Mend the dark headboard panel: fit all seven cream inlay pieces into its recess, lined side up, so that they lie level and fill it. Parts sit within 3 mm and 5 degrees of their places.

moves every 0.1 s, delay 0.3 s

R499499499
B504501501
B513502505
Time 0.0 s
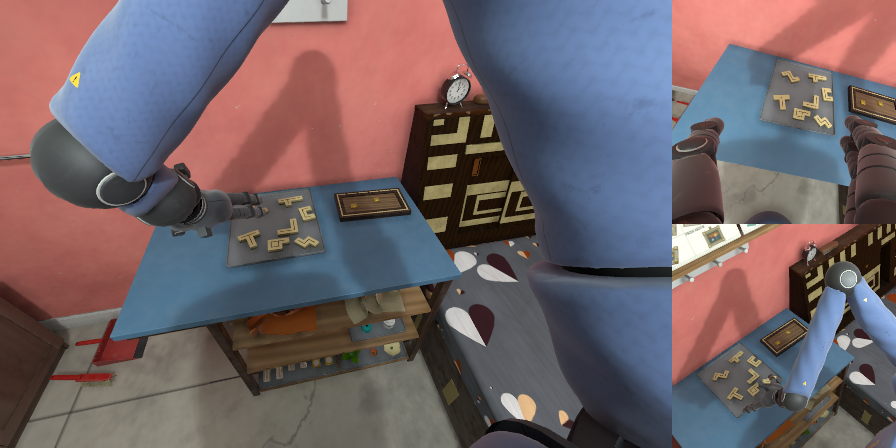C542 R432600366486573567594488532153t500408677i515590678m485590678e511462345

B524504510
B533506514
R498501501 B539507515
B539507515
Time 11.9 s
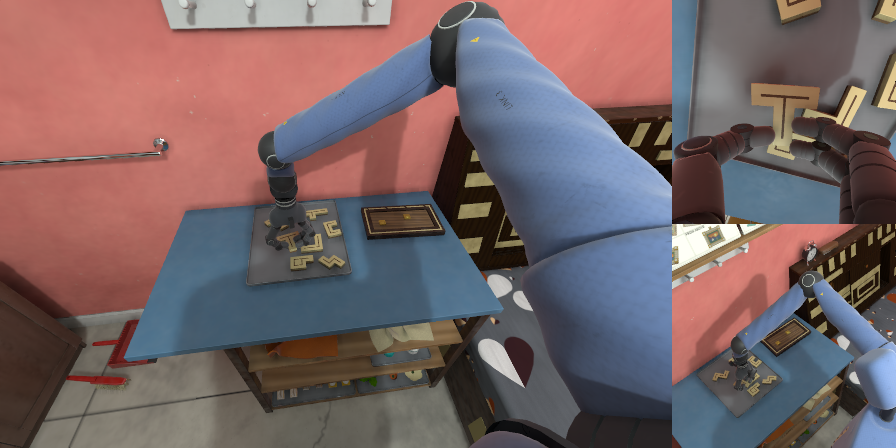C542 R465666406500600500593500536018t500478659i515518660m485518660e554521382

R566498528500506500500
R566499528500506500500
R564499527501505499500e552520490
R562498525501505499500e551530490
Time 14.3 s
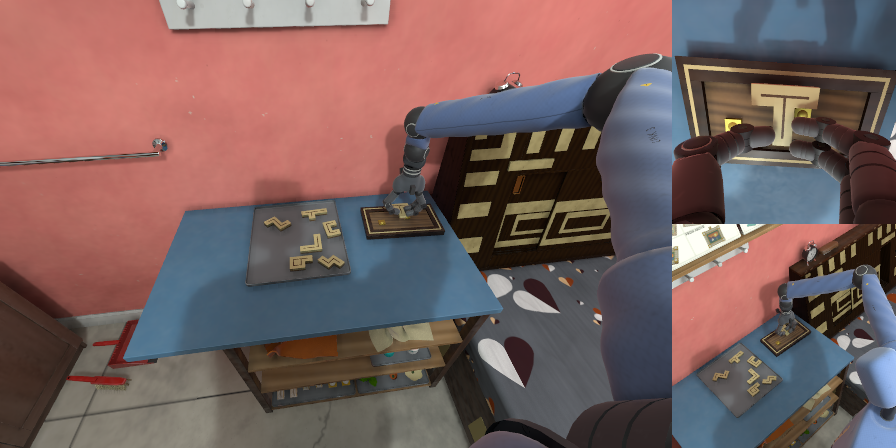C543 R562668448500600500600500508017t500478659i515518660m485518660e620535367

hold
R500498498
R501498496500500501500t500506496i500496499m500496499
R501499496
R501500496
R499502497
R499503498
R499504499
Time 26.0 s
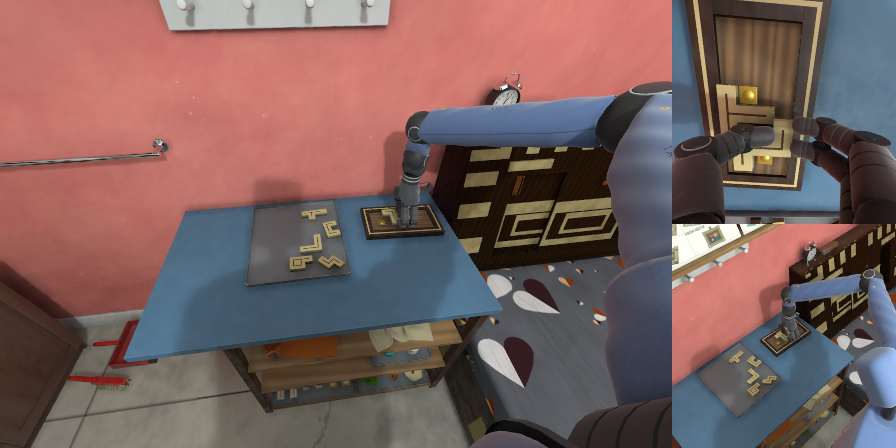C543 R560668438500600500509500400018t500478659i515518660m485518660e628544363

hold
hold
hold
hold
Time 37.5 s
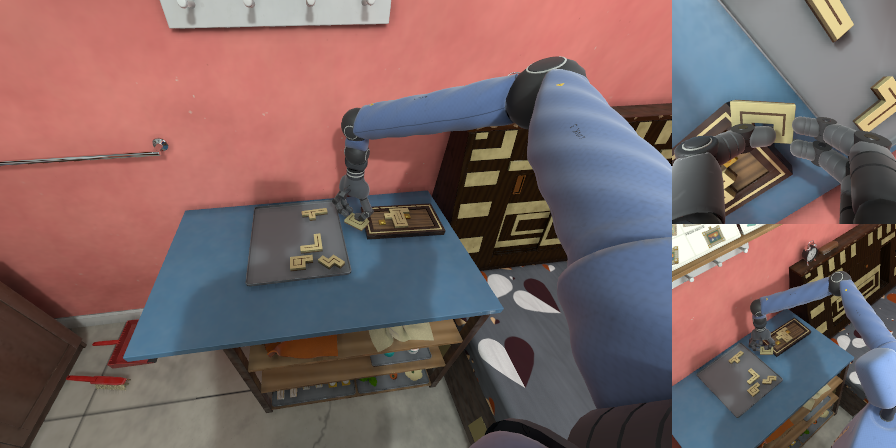C543 R517667443500600501415499553018t500479659i515519660m485519660e592539379

R525500497500477499500e512497495
R516500498500484499500e509504497
R510499499500490500500e509511498
R505499499500495500500e506511499
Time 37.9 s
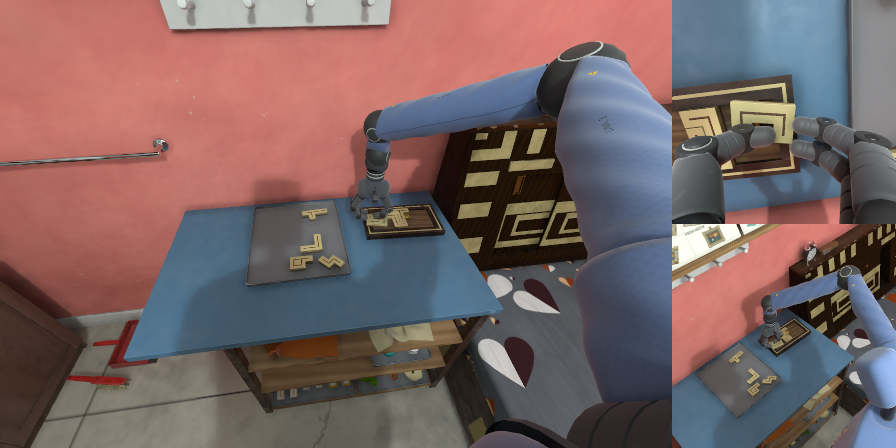C543 R532668442500600500400500506018t500479659i515519660m485519660e602533375

Re500507501
R499498499
R499498499500500499500
hold
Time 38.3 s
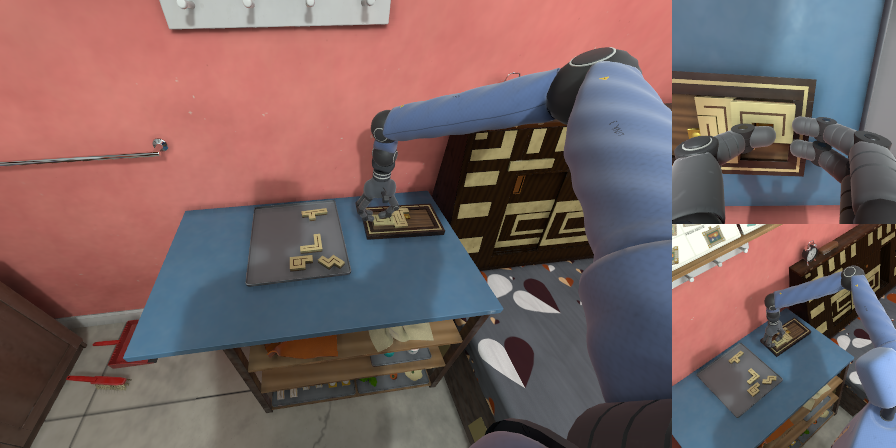C543 R536668442500600500400500492018t500479659i515519660m485519660e606534373

hold
hold
hold
hold
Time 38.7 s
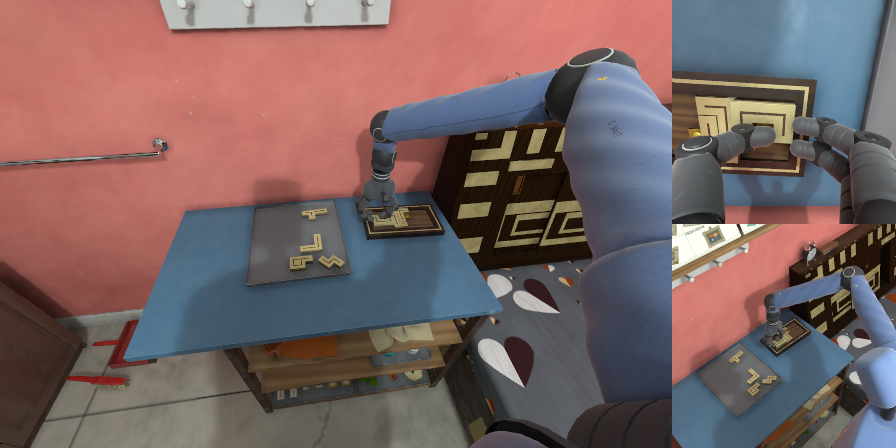C543 R536668442501600500400501492018t500479659i515519660m485519660e606535373

R500498499
R500499500500500499500
R500500500
R500502499
R500503498
R499503498
R499503499
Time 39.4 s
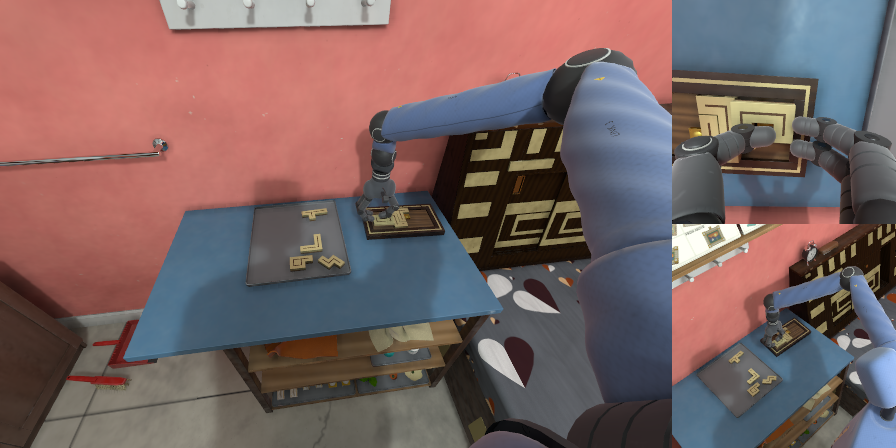C543 R536669443501600500400501492018t500479659i515519660m485519660e605535374

R499503499
R500503499
R500503499
R499502499
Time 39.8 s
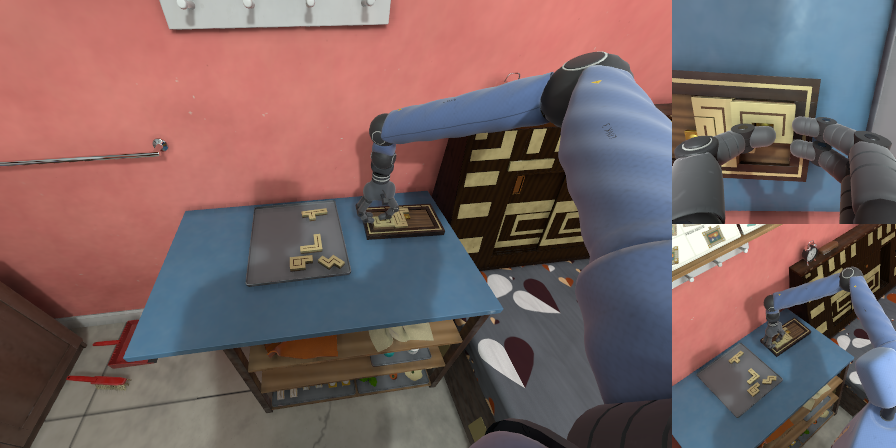C543 R536671443501600500400501492018t500479659i515519660m485519660e605536374

R499500498
hold
hold
hold
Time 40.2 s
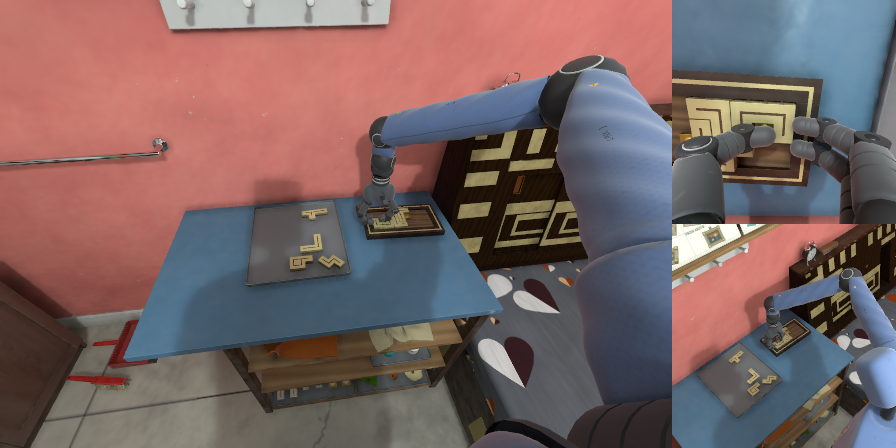C543 R536673442501600500400501492018t500479659i515519660m485519660e605537374

R499499499t500503499i500498499m500498499
Rt500499500i500499500m500499500
Rt500498500i500502500m500502500
Rt500497500i500503500m500503500
Rt500495500i500507500m500507500
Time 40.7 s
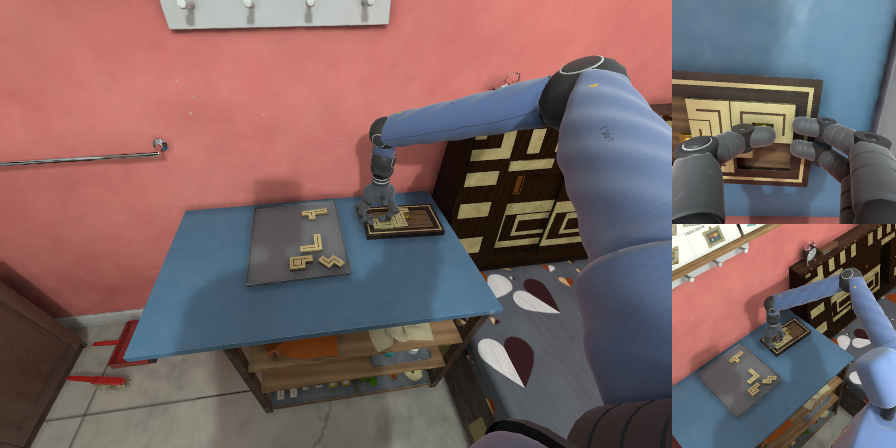C543 R536673442501600500400501492018t500479659i515519660m485519660e605537374

Ri500505500m500505500
hold
hold
hold
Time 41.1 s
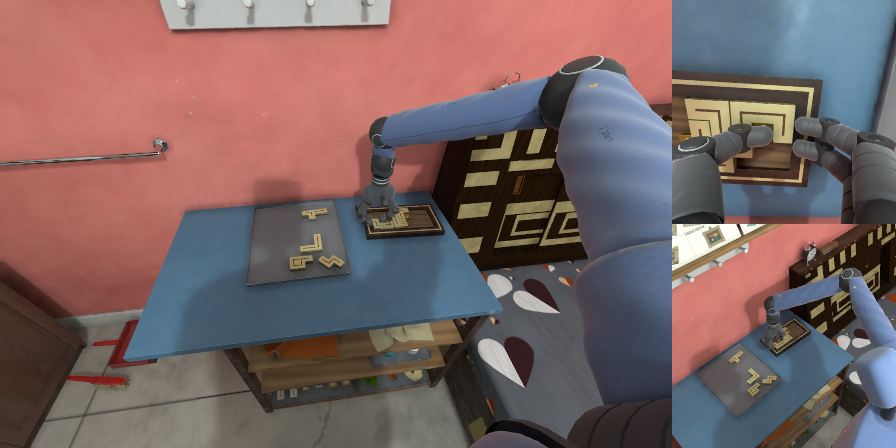C543 R536673442501600500400501492026t500475659i515523660m485523660e605537374

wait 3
R500492499
R499485499
R496479498502500500500
R492476495505500500500
R484478491511499501500
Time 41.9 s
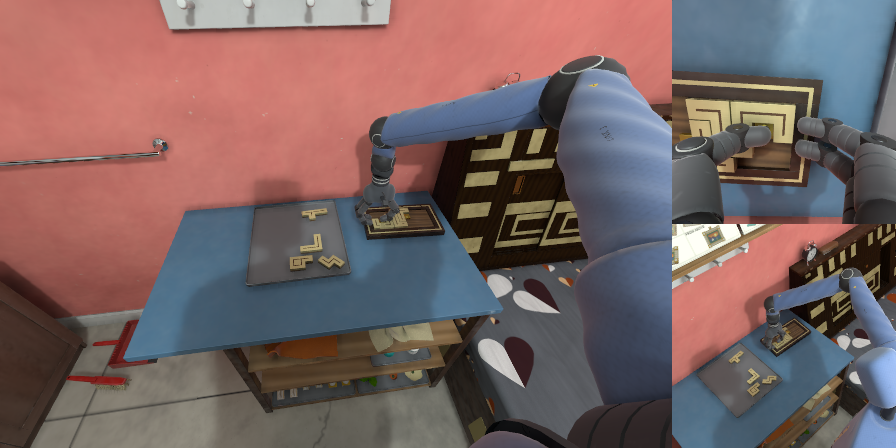C543 R536672442501600500400501492029t500473659i515525661m485525660e605537374

R474483488517499503500e518494491
R466491485521499504500e516497492
R461497482522499505500e510505496
R457499481520498506500e506512499
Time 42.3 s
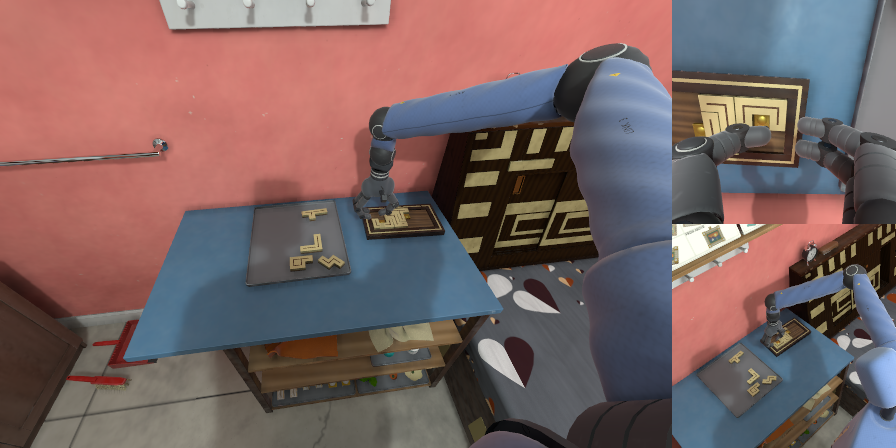C543 R533663441501600508400501492029t500473659i515525661m485525660e610532371

R455500481517498507500e498513503
R455503482511498506500e488510507
R456505483505497504500
R459508485500497503500
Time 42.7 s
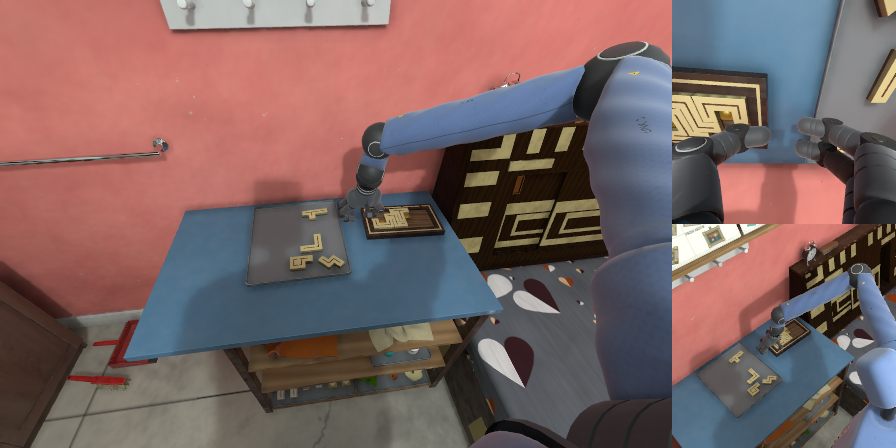C542 R517661436494592538401497490029t500473659i515525661m485525660e613533370

R463512486496498502500
R468513488491498499500e467507513
R471511491486498496500e462503513
R475509494481499494500e457503513
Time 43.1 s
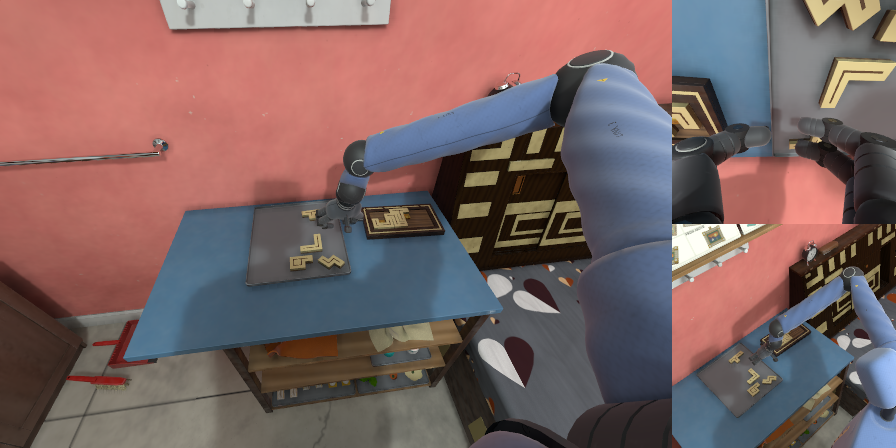C543 R498663429487588546401492486029t500473659i515525661m485525660e605536374

R480508495479499493500e454503512
R486504497480499493500
R490502498482500493500
R494501499487500495500
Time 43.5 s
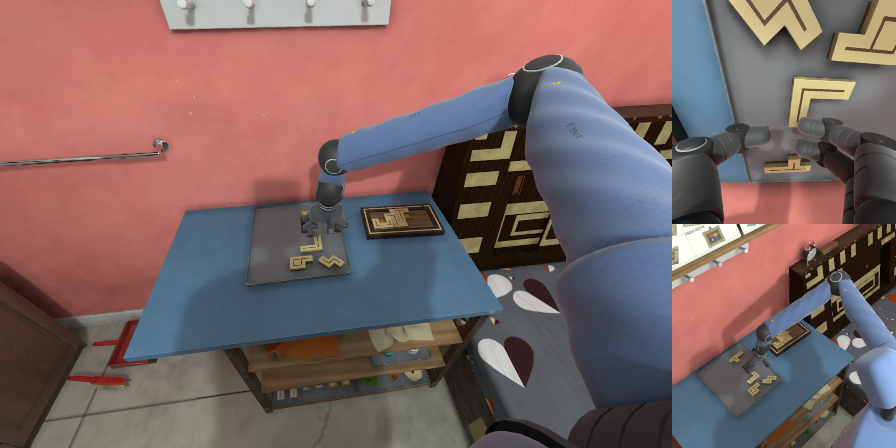C543 R486670425490596528401494485029t500473659i515525661m485525660e588538380

R496500499493500497500
hold
hold
hold
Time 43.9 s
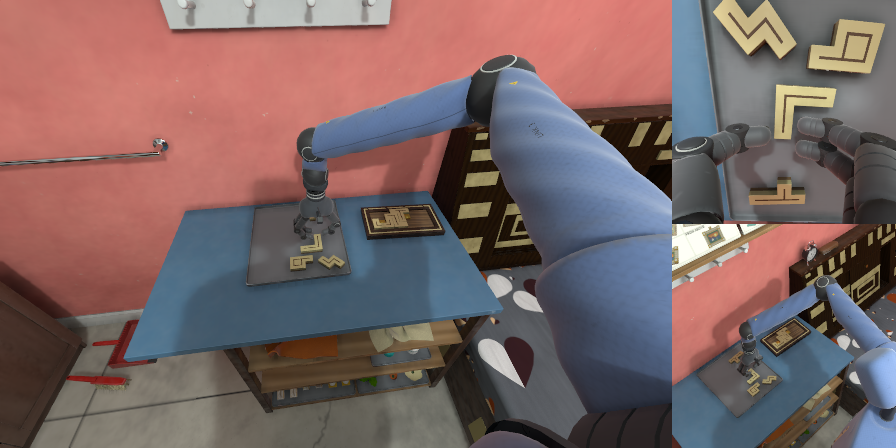C543 R482672423499600502401499486029t500473659i515525661m485525660e573539383

hold
hold
hold
R500499499
R500500500
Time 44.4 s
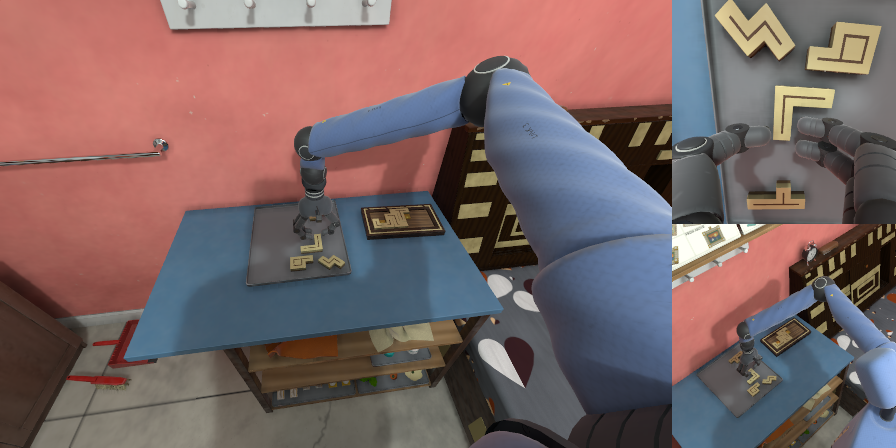C543 R481672423500600500401500486029t500473659i515525661m485525660e571539383

R499503500
R499505499
R499506499
R499506499
R499504499
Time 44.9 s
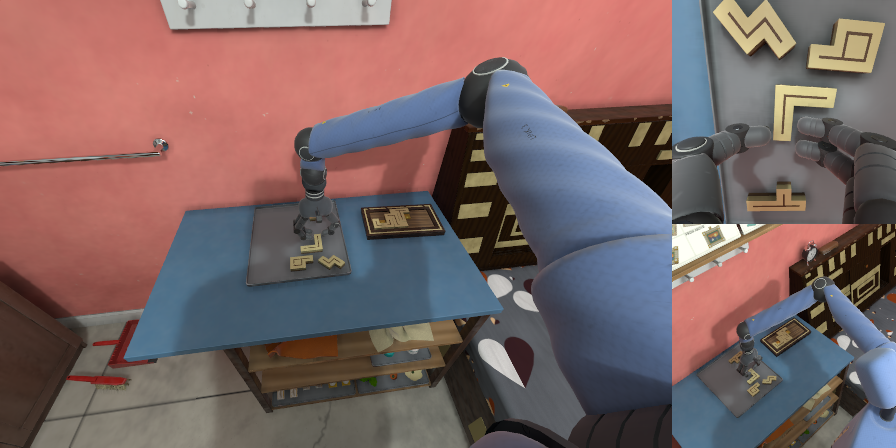C543 R481673424500600500401500486029t500473659i515525661m485525660e571540383

R500502499
hold
hold
hold
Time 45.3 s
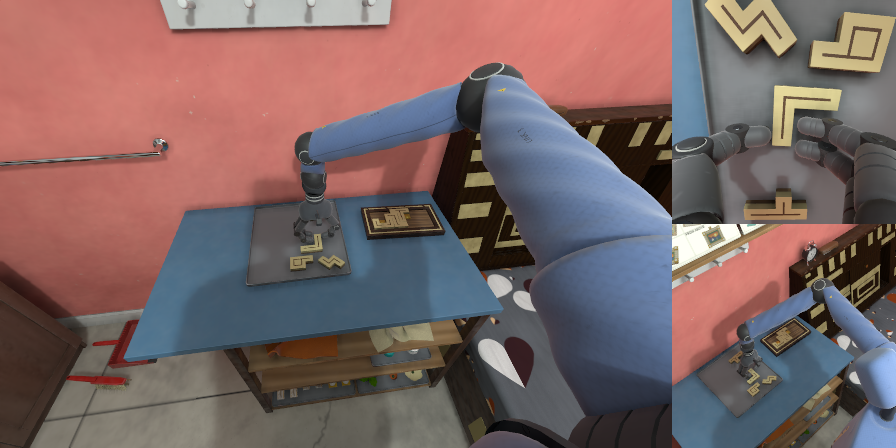C543 R481676424500600500401500486029t500473659i515525661m485525660e571542384

Rt500507500i500494500m500494500
hold
Ri500494500
Rt500503500i500494500m500494500
Rt500498499i500499499m500499499
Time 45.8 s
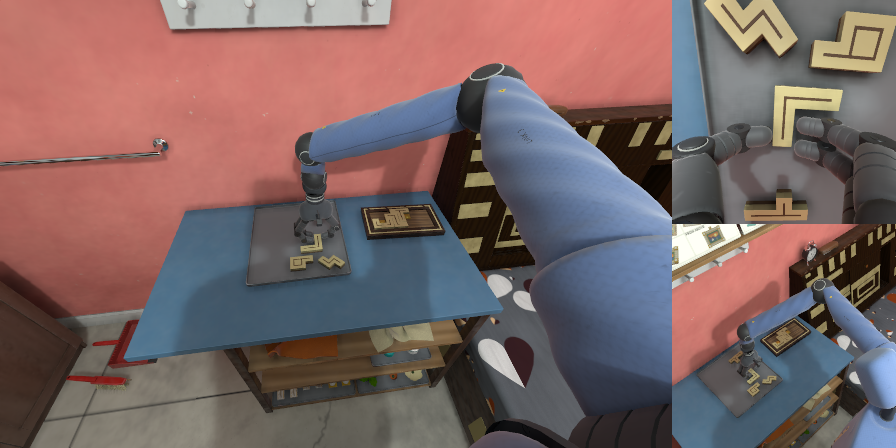C543 R482676424500600500401500486023t500477659i515522661m485522661e571542384

Rt500500498i500498498m500498498
Rt500503497i500498498m500498498
Rt500504498i500497499m500497499
R499498499i500497499m500497499
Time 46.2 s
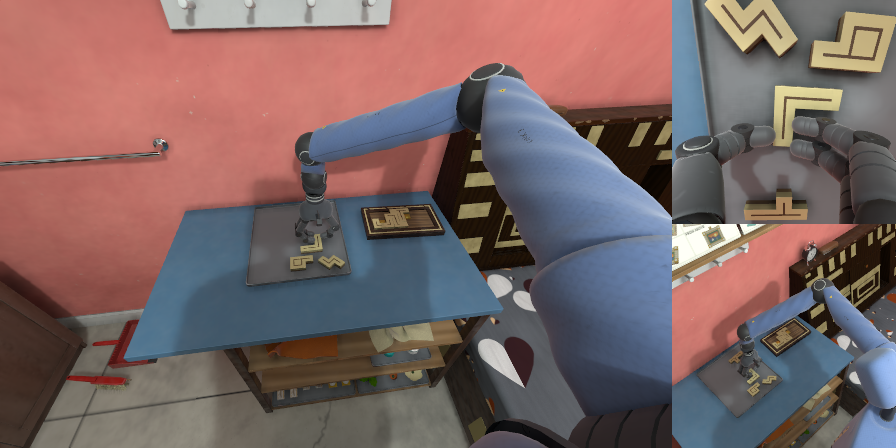C543 R482676424500600500401500486018t500478659i515518660m485518660e571542384

Rt500505498i500496499m500496499
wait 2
R499494499
R500489499
R504484501500498500500e501490499
R511482503500495500500
R523483507500489500500
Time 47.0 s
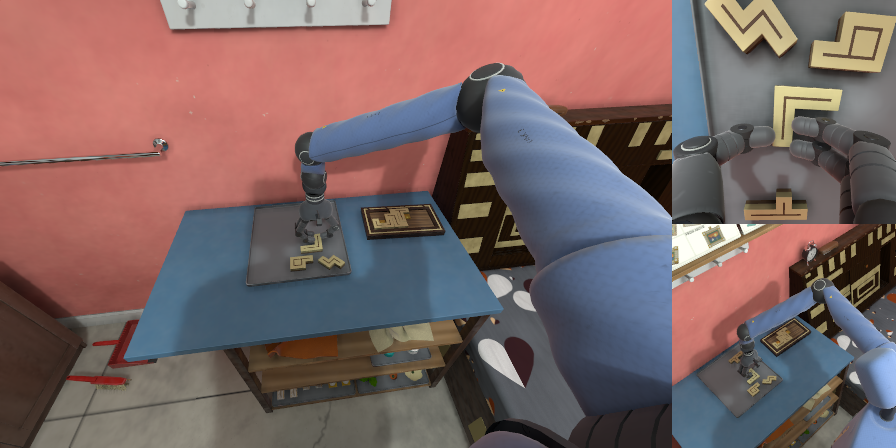C543 R481676424500600500401500486018t500478659i515518660m485518660e571542384

R537487513500483500500
R550492518500478500500e529488493
R558497521500474499500e530489492
R563497523500471500500e533489490
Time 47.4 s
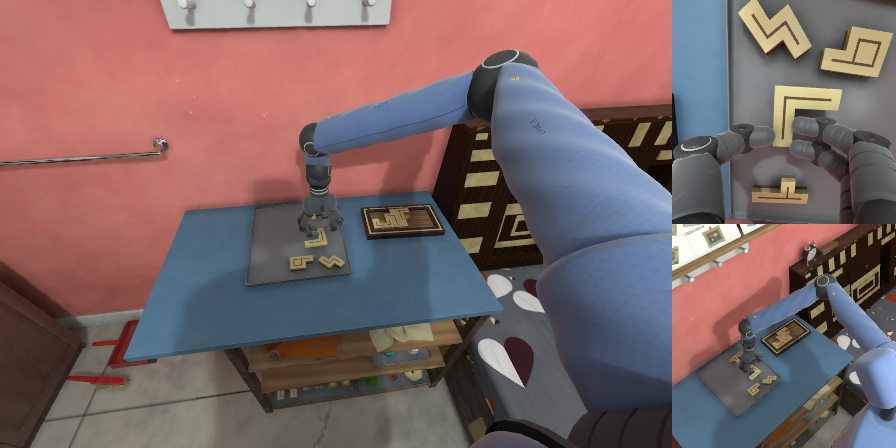C543 R487669426500600500403500477018t500478659i515518661m485518660e576536382

R567498524500469500500e533490489
R569498525501469500500e531491489
R568498524501469499500e527494490
R565498523501470499500e532510490
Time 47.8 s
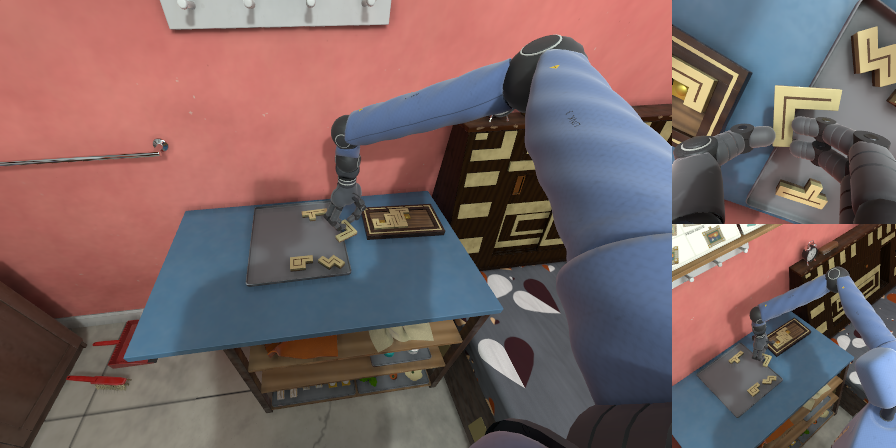C543 R511668435500600500418500443018t500478659i515518661m485518660e590530378

R561498522501471500500e538526489
R557499520501474500500e535533490
R552498518501477499500e525526492
R544499515501480499500e513511495
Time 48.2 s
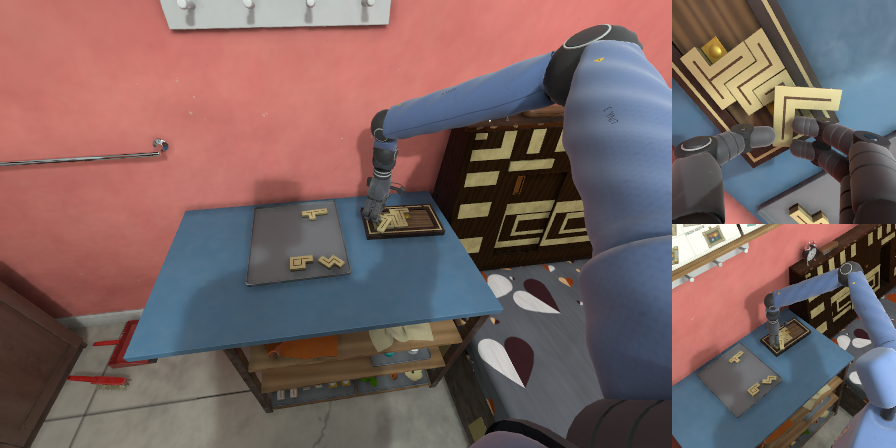C543 R540667445500600500453500412018t500478659i515518661m485518660e604528373

R536498513501482499500e505504498
R528498510501486499500e504508499
R523500508501489499500e503512500
R517501505500492499500e502511500
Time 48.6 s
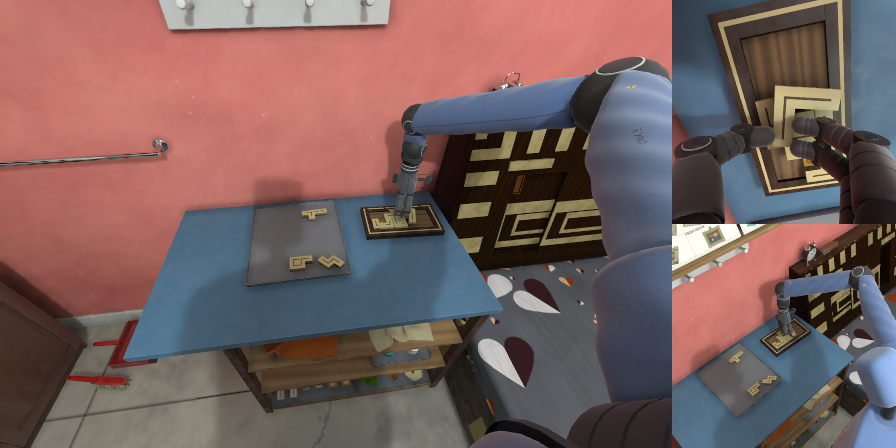C543 R563668453499600500487500401018t500478659i515518661m485518660e616537368

R511499503500495500500e499505501
R506498502500497500500e498502501
Re497504502
R500498499501499499500
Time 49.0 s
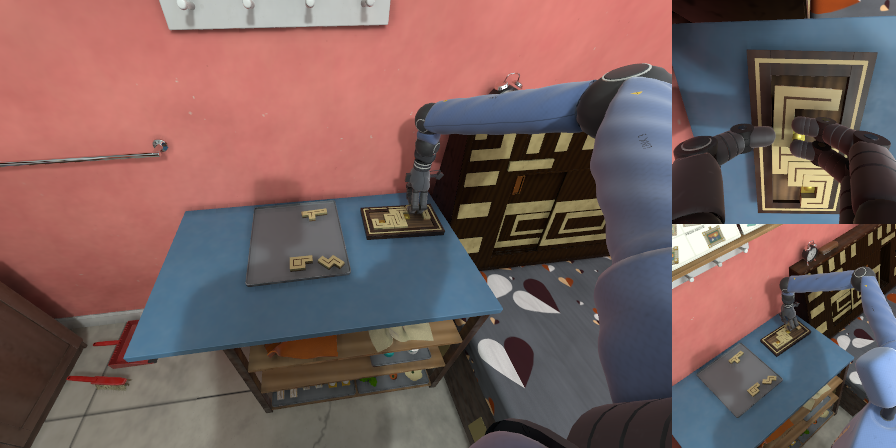C543 R574668458500600500505500400018t500478659i515518661m485518660e619539367

hold
hold
hold
hold
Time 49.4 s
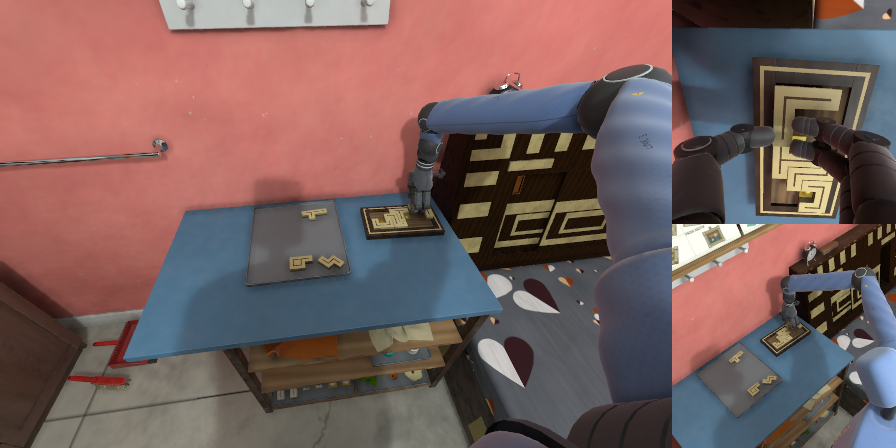C543 R576668458500600500508500400018t500478659i515518661m485518660e620539367

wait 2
R500498499499500500500
R500498500498501499500
R499499500498501498500
R499501499499500498500
R499502499i500495498m500495498
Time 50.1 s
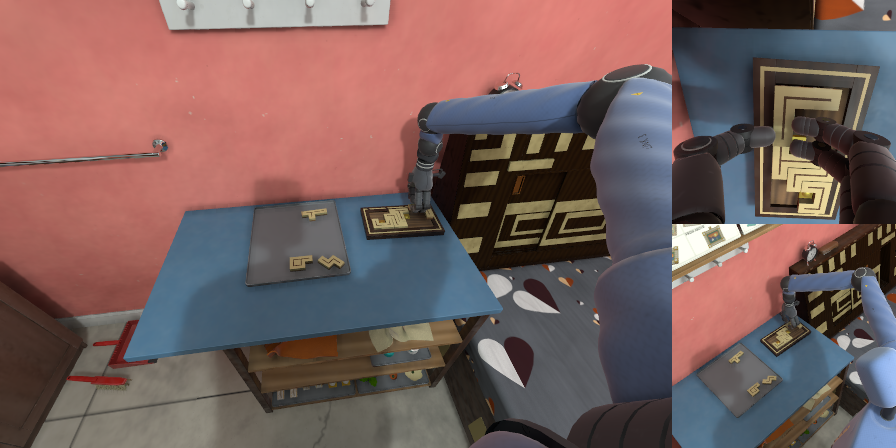C543 R576668459500600499508499400018t500478659i515518661m485518660e619539367

R499502498
R499503498
R500504498
R500504499
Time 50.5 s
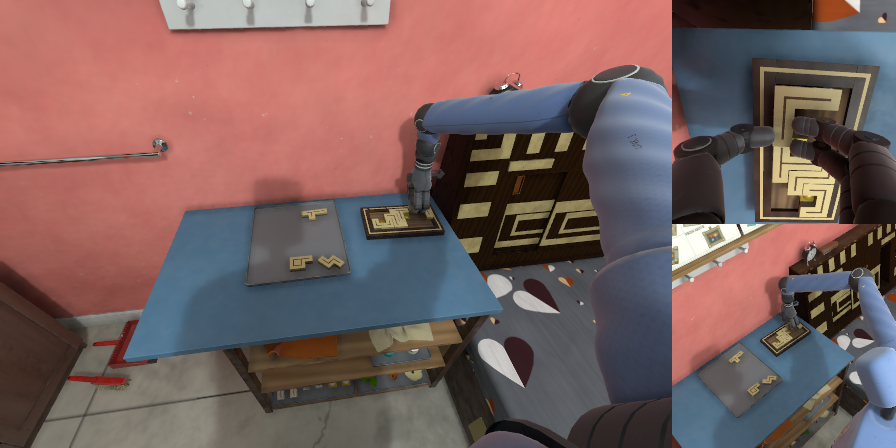C543 R576670459502600498507498400018t500478659i515518661m485518660e617540369

R499503499
R499502499
R499501499
R500500499
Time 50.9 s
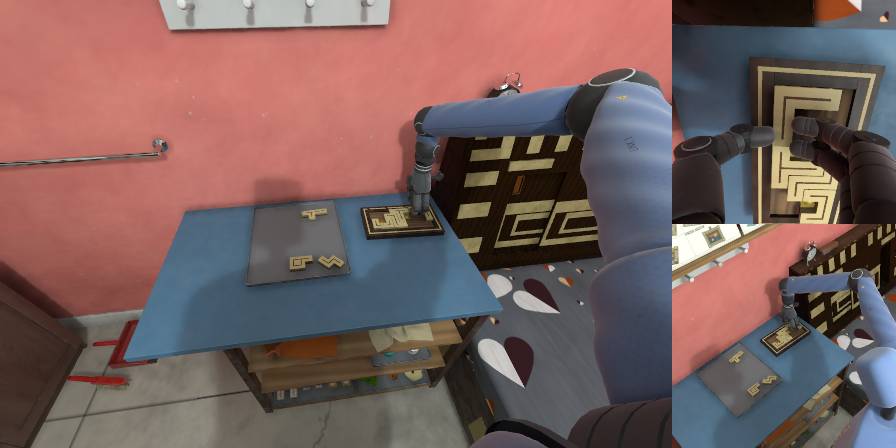C543 R576672459502600498507497400018t500478659i515518661m485518660e616541369

hold
hold
hold
Rt500503499i500498499m500498499
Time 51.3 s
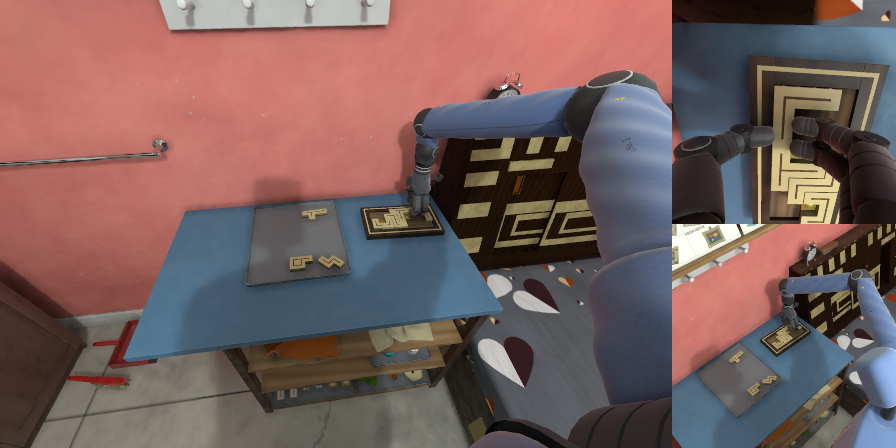C543 R576673459502600498508498400018t500478659i515518661m485518660e616542369

Rt500501500i500499500m500499500
Rt500498500i500502500m500502500
Rt500497500i500503500m500503500
Rt500495500i500505500m500505501
Ri500506500m500507501
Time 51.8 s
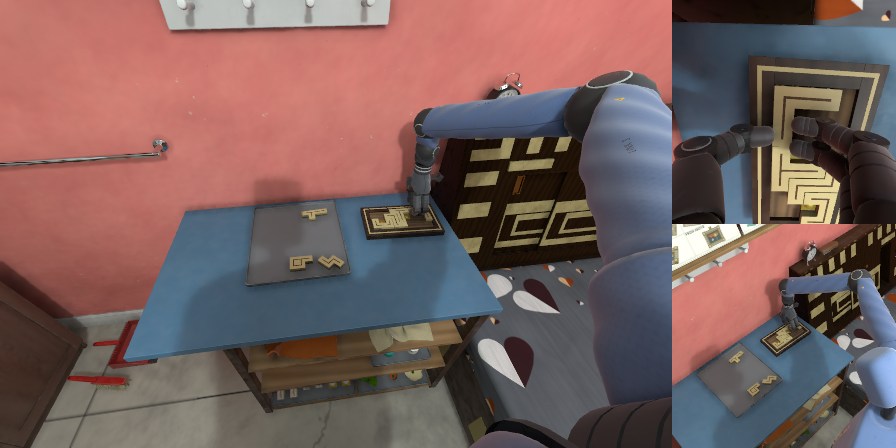C543 R576673459502600498508498400018t500478659i515518661m485518660e616542369

hold
Rm500503500
Rt500500499
hold
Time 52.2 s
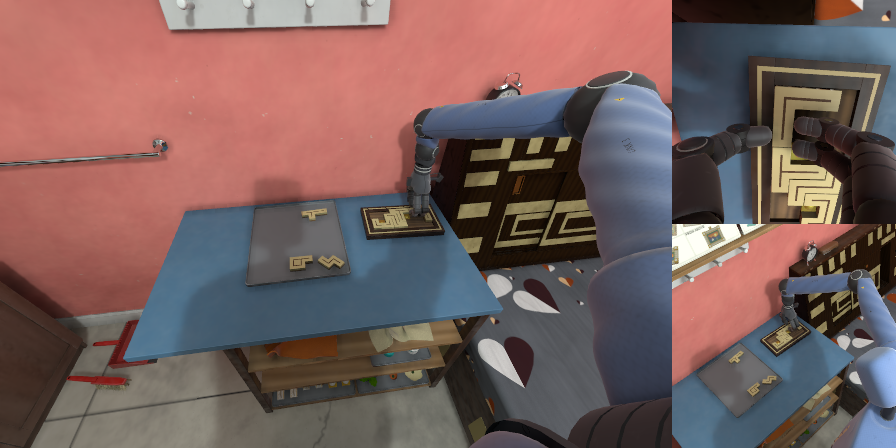C543 R576673459502600498507498400027t500473659i515522661m485522660e616542369

Rt500501500
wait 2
R499492499
R498486498
R494479498502500500500
R488475498505500500500
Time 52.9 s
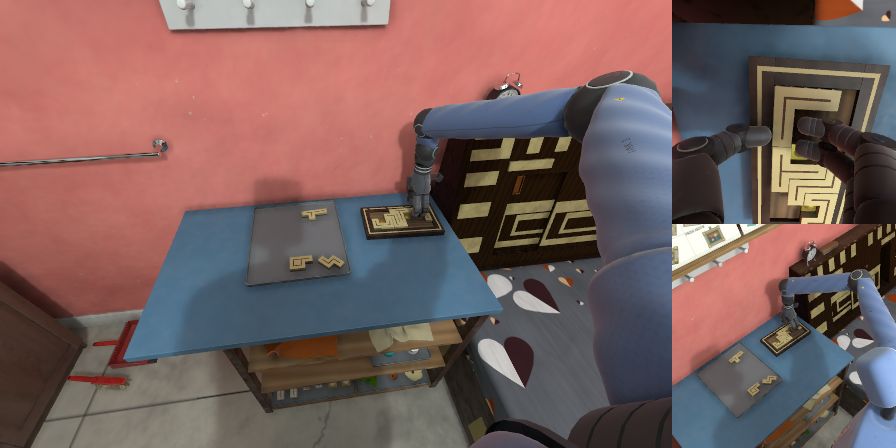C543 R576673459502600498507498400029t500474659i515525661m485525660e616542369

R476477498511499500500
R464483498516498500500e512490492
R451491497520498500500e511497493
R442496497522498501500e506505497
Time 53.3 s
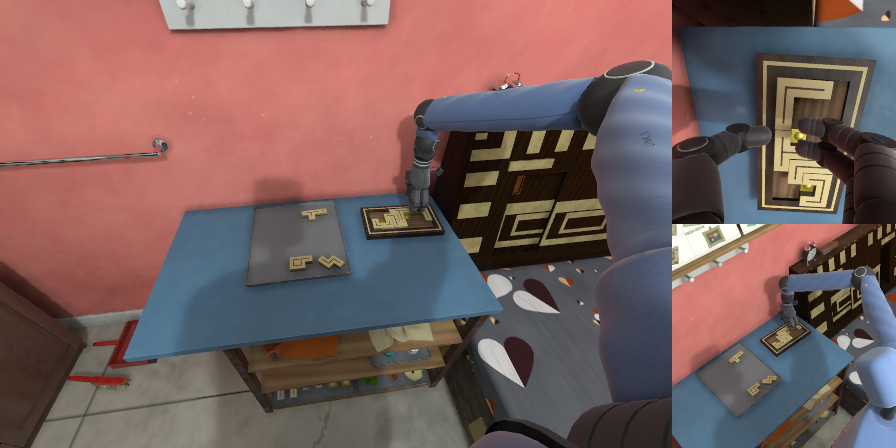C543 R572664459502600504508503400029t500474659i515525661m485525660e619538367

R437500497521497503500e500509501
R433500498520496505500e493513506
R432499499515496505500e483512511
R433500499509497505500e472510516
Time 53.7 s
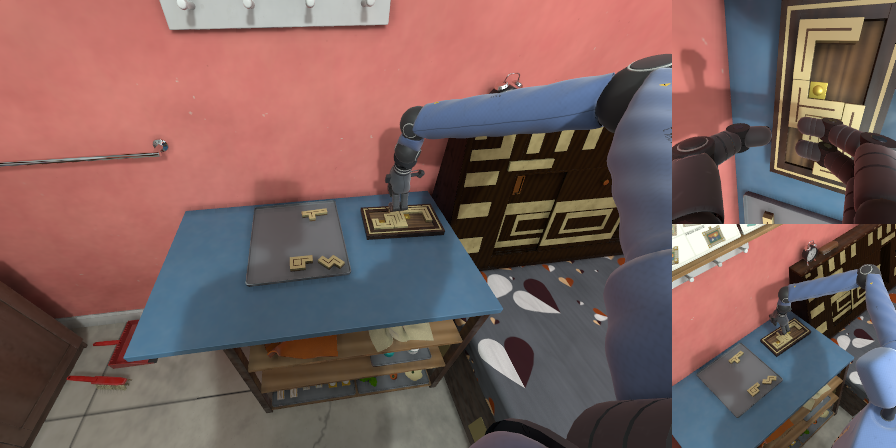C542 R551661459501595533511532406029t500474659i515525661m485525660e623535365

R434502500505497504500e467510517
R437504500501496504500e462511519
R444508500497496502500e459510518
R450511501493497501500e455512518
